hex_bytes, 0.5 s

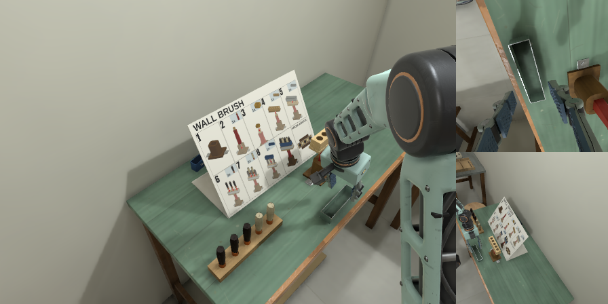R 289 661 536, 24 94 23, -69 0 72, 57. Base. Camera 751, -3 69 73, 100 5 0

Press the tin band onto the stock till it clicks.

8B8809A1F80080080096F800800800
